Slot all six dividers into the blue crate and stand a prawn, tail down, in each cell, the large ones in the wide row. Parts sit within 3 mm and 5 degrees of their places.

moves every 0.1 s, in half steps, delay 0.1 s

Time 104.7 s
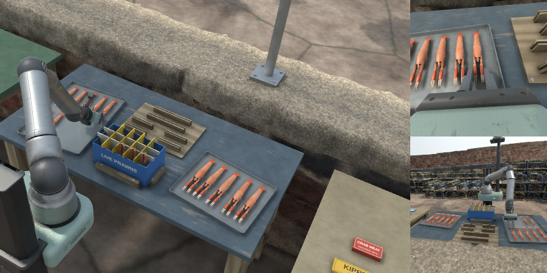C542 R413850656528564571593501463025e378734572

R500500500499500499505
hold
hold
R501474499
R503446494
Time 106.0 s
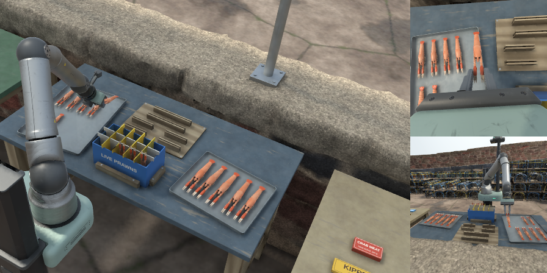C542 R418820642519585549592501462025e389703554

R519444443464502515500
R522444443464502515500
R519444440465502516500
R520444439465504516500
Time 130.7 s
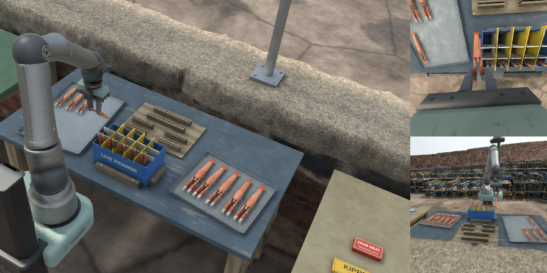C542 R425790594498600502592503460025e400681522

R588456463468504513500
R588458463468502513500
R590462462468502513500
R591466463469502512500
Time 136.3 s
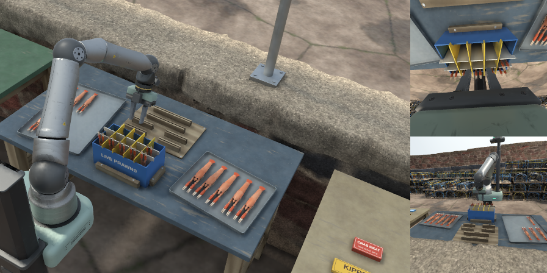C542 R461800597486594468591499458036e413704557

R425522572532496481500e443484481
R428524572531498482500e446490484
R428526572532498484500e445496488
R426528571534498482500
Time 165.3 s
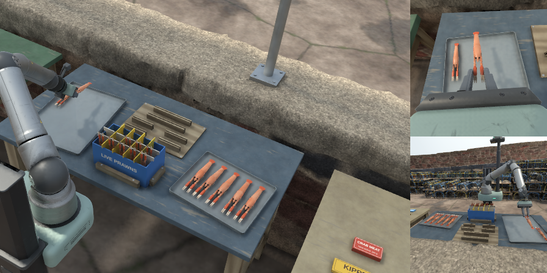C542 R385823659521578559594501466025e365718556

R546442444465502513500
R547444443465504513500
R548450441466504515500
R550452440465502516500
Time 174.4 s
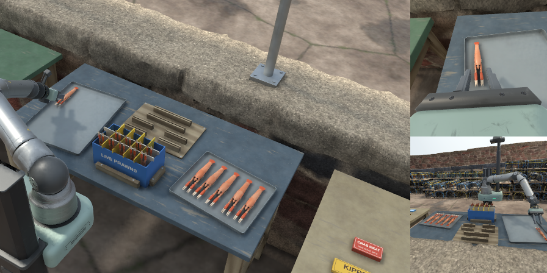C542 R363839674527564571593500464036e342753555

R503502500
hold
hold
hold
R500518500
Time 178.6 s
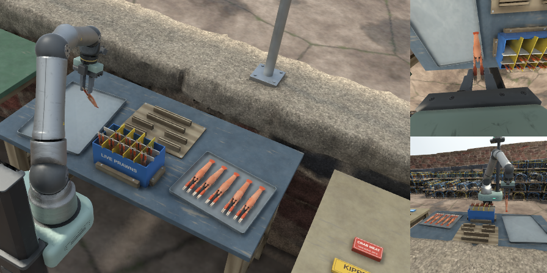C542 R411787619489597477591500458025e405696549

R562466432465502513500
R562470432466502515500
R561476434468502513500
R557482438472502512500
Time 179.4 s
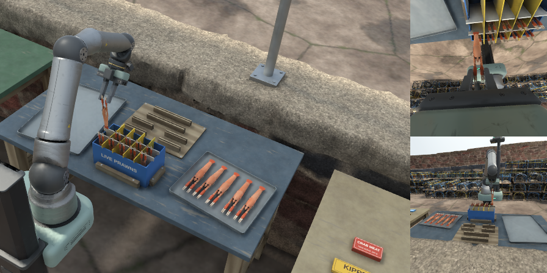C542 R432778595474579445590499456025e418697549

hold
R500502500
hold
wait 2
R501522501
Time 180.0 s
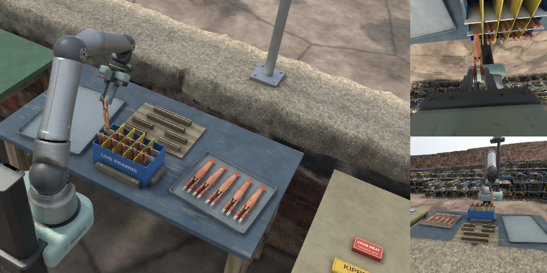C542 R433779595474580445590499456025e418696549

R503548503
R503570503496500501500
R500584503494500503500
R500592503
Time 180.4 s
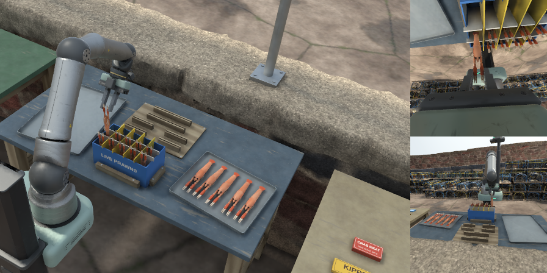C542 R433791595474578443590498456025e419700553

R503592503
R501582501e501540534
R500570500
R500550500
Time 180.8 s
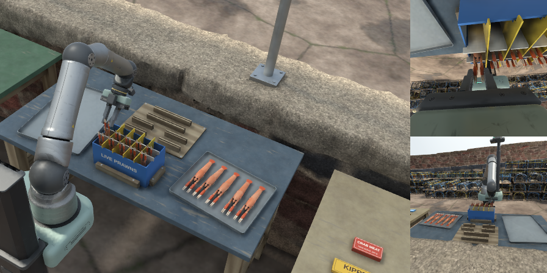C542 R433810596473577443590499456025e421709562

R500530500
R500516500
R500508500
R500504500
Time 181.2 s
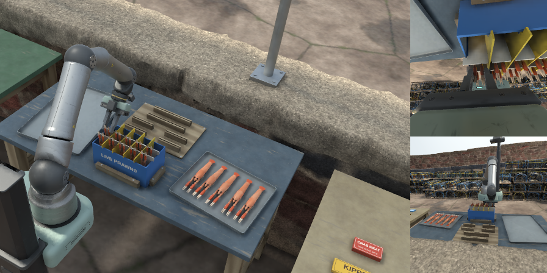C542 R433816595473578443590499456025e421713565

hold
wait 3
R500502500500500500511
hold
hold
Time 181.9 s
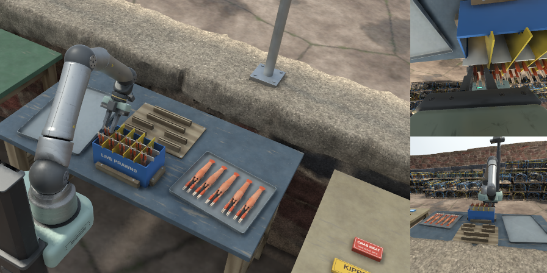C542 R433816596474578443590499456025e421713565

hold
hold
hold
hold
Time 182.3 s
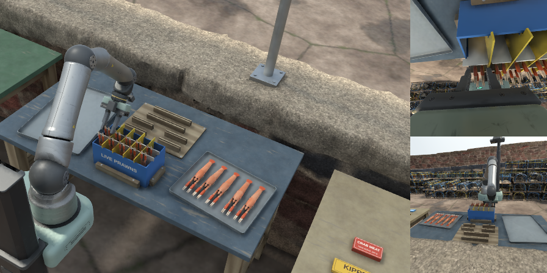C542 R433817595474578443590499456036e421714565

hold
hold
hold
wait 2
R503476508
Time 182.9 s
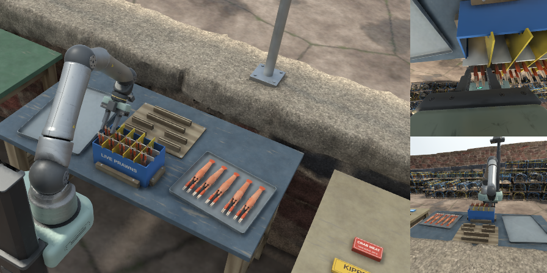C542 R433817596474578443590499456036e421713565

R509448517
R520426522506502497500
R533416523513502493500
R553430509521500487500
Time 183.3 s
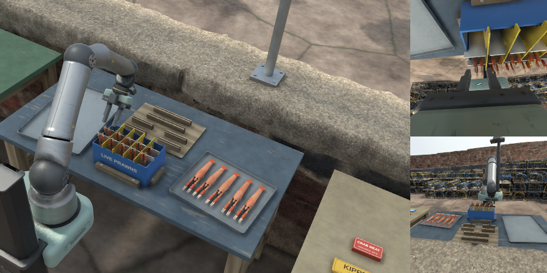C542 R436807599474579444590498456036e421710562

R572456494529500484500
R582482481531500482500
R586502472532500481500
R584516467534500480500
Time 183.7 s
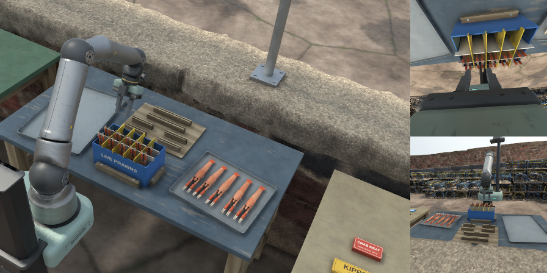C542 R450796598483591461589497455036e423699551

R583524466534500480500
R580530466532500481500
R579534465531502480500
R577536463532502478500
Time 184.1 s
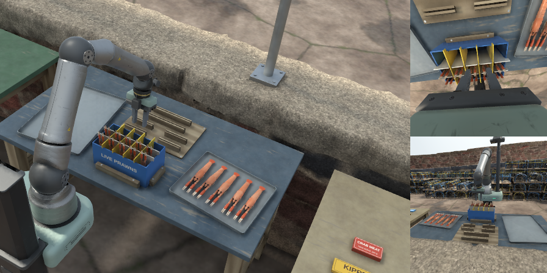C542 R469801591497599486589496454036e426691540

R574538463534500480503
R573538465532500481500
R570540465532502481500
R562536471528502483500
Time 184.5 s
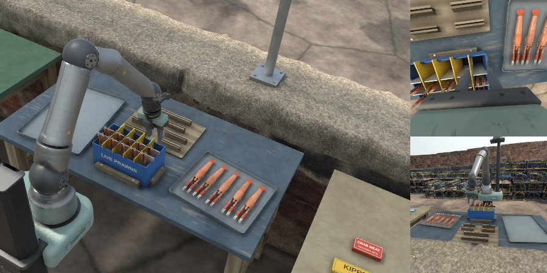C542 R485810583512599510588494452039e431688532

R552530475525502485500e553502471
R545528477522500488500e564506462
R539526477518500490500
R532522481515500490500
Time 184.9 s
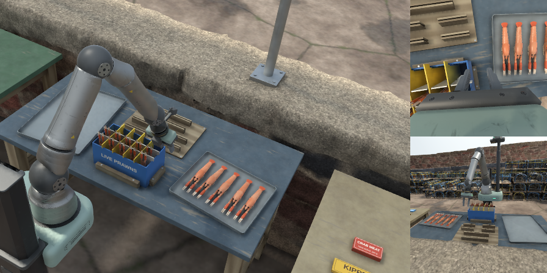C542 R497817577523593529586494450039e444689525

R529520484514500491500
R529520484515502493500
R535524481520500491500e589540413
R542530477524498490500e596556403
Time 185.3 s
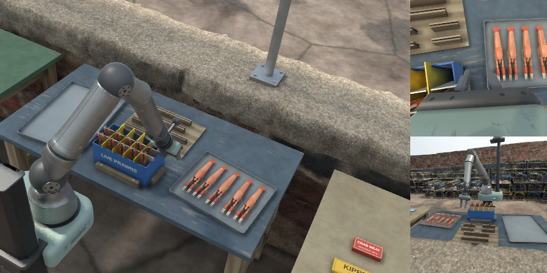C542 R504822573530587539585494448039e461693511

R548534474527498490500
R553542471532498489500
R556548468534498488500
R550548468527498490500
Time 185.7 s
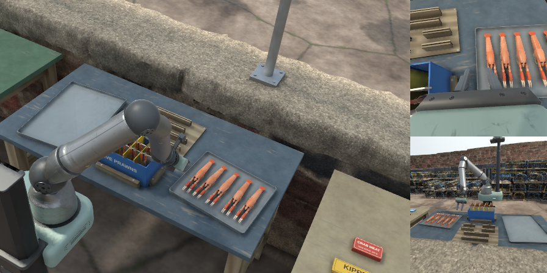C542 R514830567535575555586497449039e483709487

R535546475518498493500
R520534485
R510520493503500500500
hold
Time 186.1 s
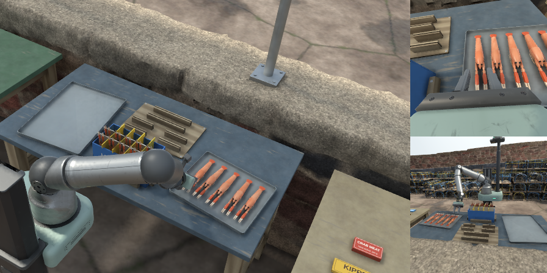C542 R523839562539564566586500450039e493729468

hold
hold
hold
hold
R500518500
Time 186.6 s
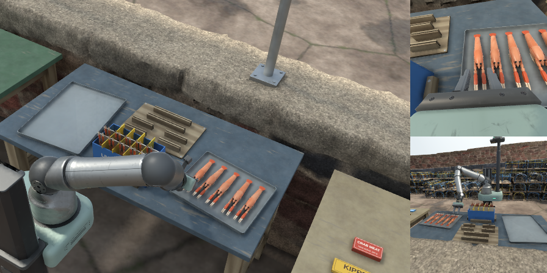C542 R523840562539564566586500449039e493731467

R500534500
R500542500
R499540499
R499528499
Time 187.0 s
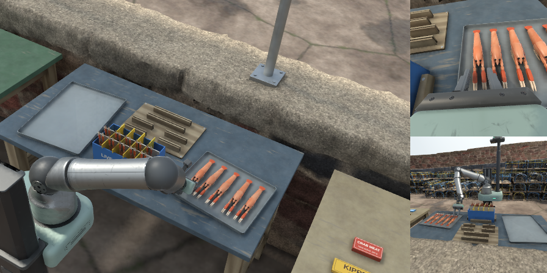C542 R523846562539564566586500449039e496736468

R500514500
R500506500
hold
hold
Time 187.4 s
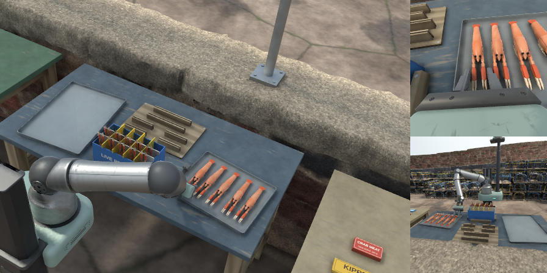C542 R523850562539564566586500449039e497740468

R500500500500500500494
hold
R500500500500500500494
hold
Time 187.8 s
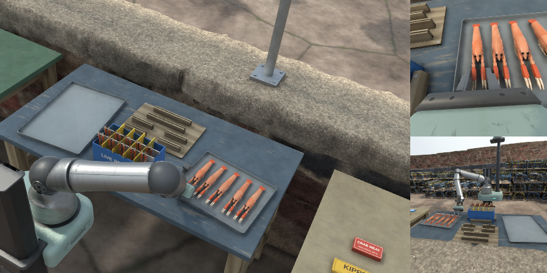C542 R523850562539564566586500450034e497740468

hold
R500500500500500500504
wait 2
R497476500
R493448504
R480424512500498503500
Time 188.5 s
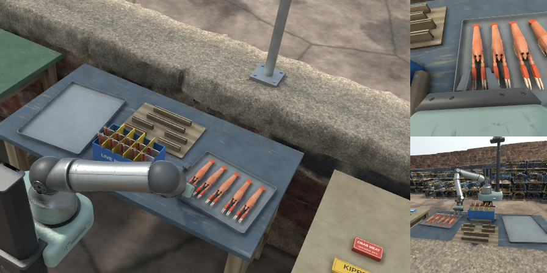C542 R523848562539564566586500449033e497738468

R468412522499494507500e459414511
R458414523489492514500e444392535
R454422525479492519500e430380564
R448426528474492522500e417380584
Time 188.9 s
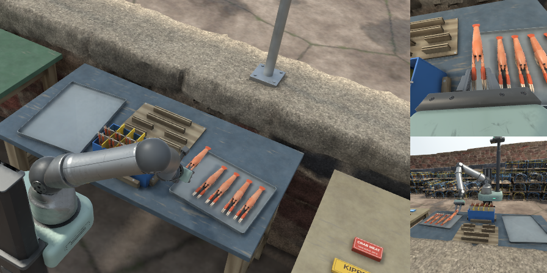C542 R516830565532569565588504452033e488718473

R447430526472492523500
R445432528471496522500
R443432528469498518500
R440430531468498516500e388440587
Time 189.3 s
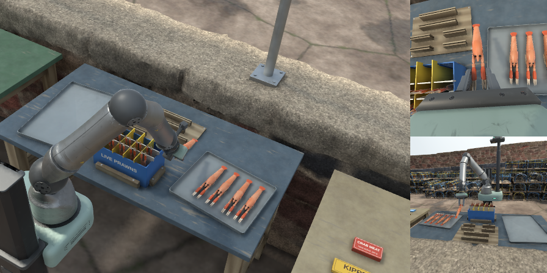C542 R504815571516585550589509455033e467694493

R441432529468500516500
R441434529466500515500
R440436531466498515500
R440438531466498515500
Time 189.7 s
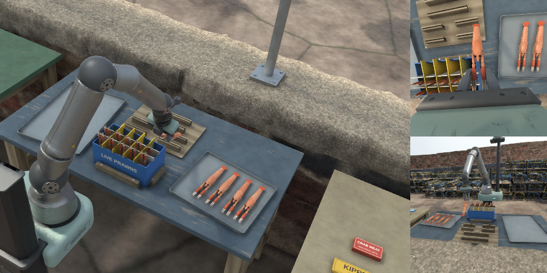C542 R491800578505596527588508454033e445684508

R438438529466500515500
R436440532465500513500
R434442534465498513500
R434444534466496515500
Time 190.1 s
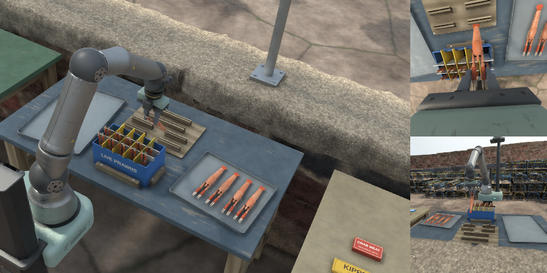C542 R477786584494600501588505453033e440683515

R431444534468498513500
R428446534468498513500
R427448535466496515500
R426452537465496516500
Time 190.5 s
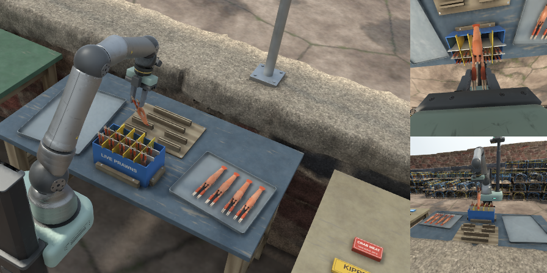C542 R461773592485596476588502453033e440688526

R423460540468498516500
R426480540471498516500
R431500537473498513500
R454518525483498509500
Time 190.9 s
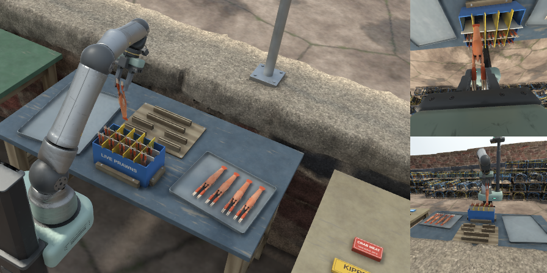C542 R445764600475585453589501455033e441697541

R478528512493500504500
R493524502
R499516501
hold
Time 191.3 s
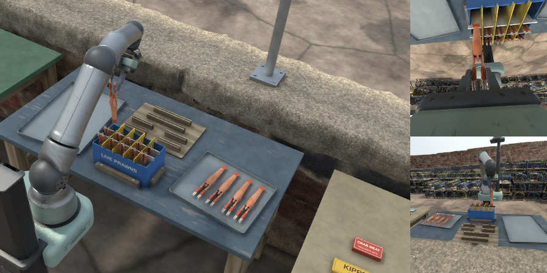C542 R438769604472579446589501455033e441702549

hold
hold
R500500500
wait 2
R501522501e511510505
R501548504499500501500
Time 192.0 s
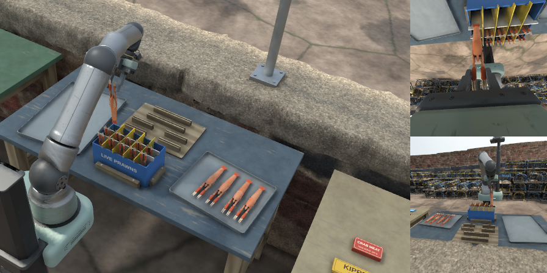C542 R438770604472580446589501455033e441702549

R503570506497500503500
R501582504494500503500
R500590503
R501594504
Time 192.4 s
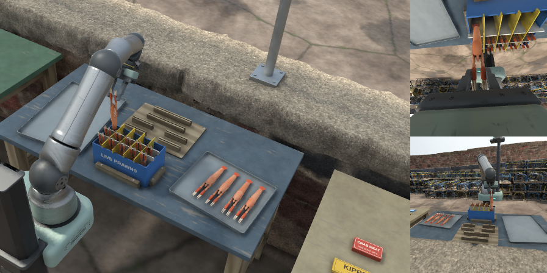C542 R439784605471578444589502455033e444708553

R501584501
R501572501
R500550500
R500530500
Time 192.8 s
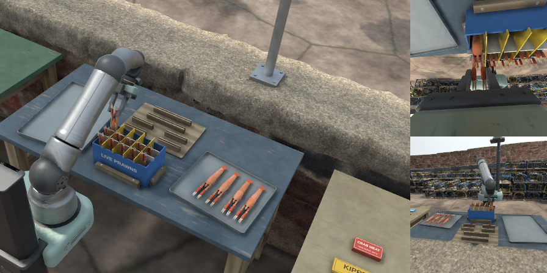C542 R439803605470577444589502455033e447716558

R500514500
R500508500
R500504500
hold
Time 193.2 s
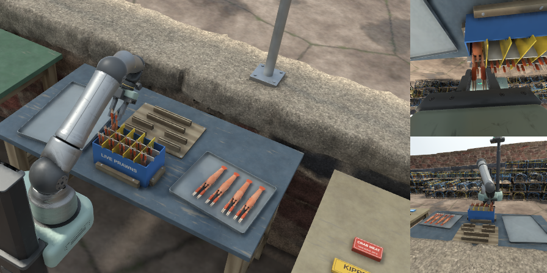C542 R439807605471578444589501455033e447718560

hold
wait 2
R501502499501498501500
R501502499501496501500
R500502500500498500500
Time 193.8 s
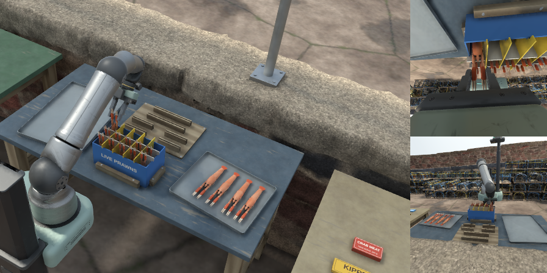C542 R439807605471578444590502456033e447718560

R499502501499504499500
hold
hold
hold
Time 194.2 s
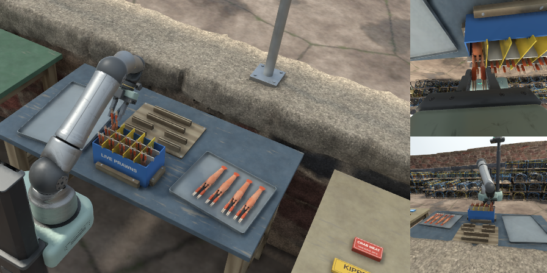C542 R439807605470577444589502455033e447718560

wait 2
R501502499500496500500
R501502499501494501500
R499502499501500499500
R497502500501504499500
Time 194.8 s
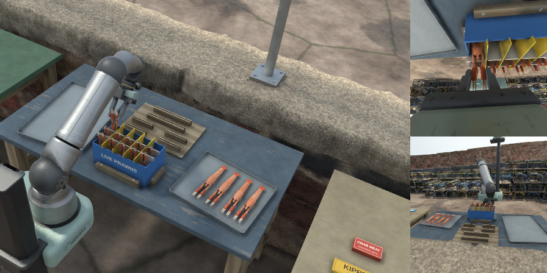C542 R439807605471577444590502457033e447718560

hold
R500502500500502500500
hold
hold
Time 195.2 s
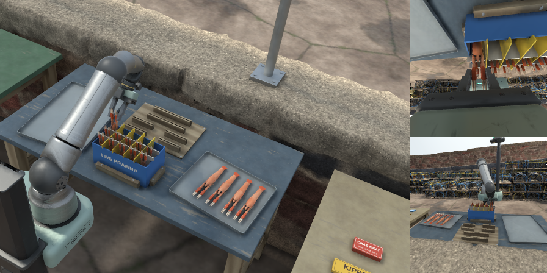C542 R439807605471578444589501455033e447718559

hold
R500502500500500500510
hold
hold
hold
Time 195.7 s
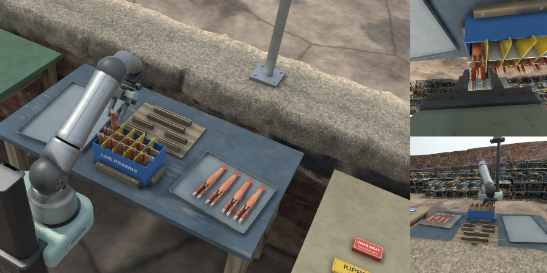C542 R439808605471578444589501455043e447718559

hold
hold
hold
hold
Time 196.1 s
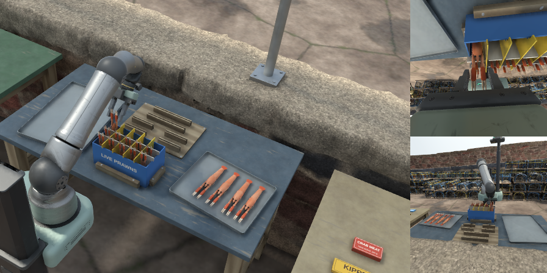C542 R439808605471578444589501455043e447718559

hold
hold
R503474508
R507448515
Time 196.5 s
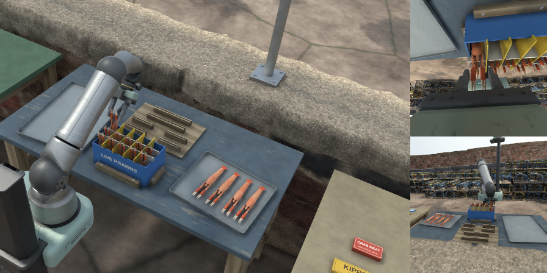C542 R439807605471578444589501455043e447718559

R512432520
R516426518501500499500
R534434502508500494500
R553452482517502491500
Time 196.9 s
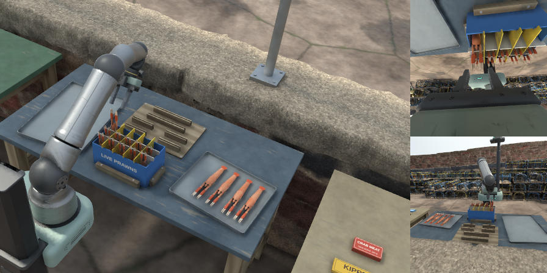C542 R442792609471579446589501455043e446715558

R572480466525504488500e519442432
R580506457531504485500
R584522453534504485500
R581530453535506484500
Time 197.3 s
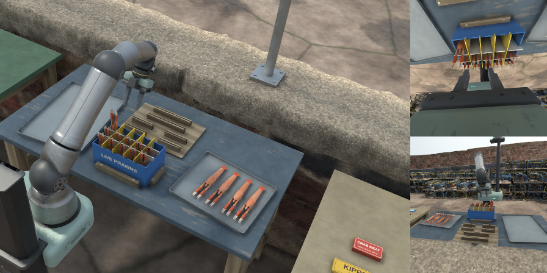C542 R458789601478591464588502453043e448703544

R578536453536506485500
R577538455535504487500
R576540456535504487500
R574542458535504487500
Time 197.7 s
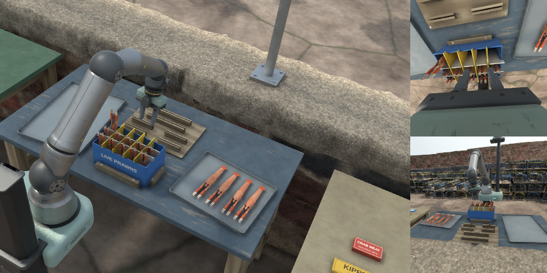C542 R476797591488599490587506450043e450693529

R574544455536502485500
R576544456537502485500
R573546456536502485500
R573546456536502485500
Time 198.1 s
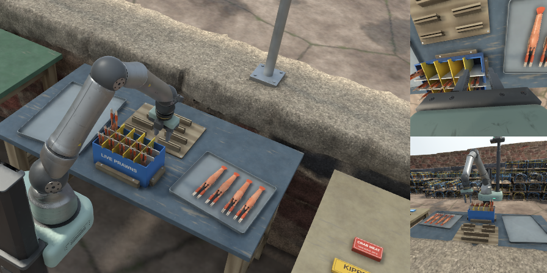C542 R492807581498598517587510451043e453690517

R573546456535502484500
R573548456534502482500
R571550455532502481500
R571550455532504481500
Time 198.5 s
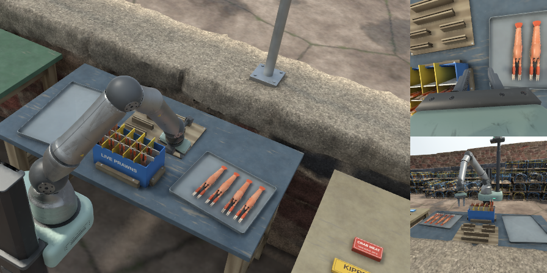C542 R508818572510590542587512453043e466695501

R569546458531508477500
R567546459526510473500
R564548459522512471500e554584418
R561550459521514473500e547586428
